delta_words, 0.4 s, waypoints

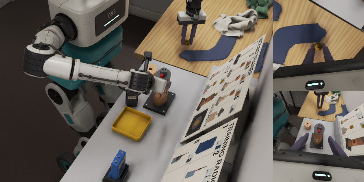R 121 881 917, 32 64 70, 91 0 -42, 85. L 303 1017 1350, 0 100 -1, -99 0 -16, 31. Base. Camera 1071, 3 72 70, 100 -5 0

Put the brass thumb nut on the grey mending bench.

R near 1 close 1 L left 56 up 14 near 135 cw 2 close 10 B500500500
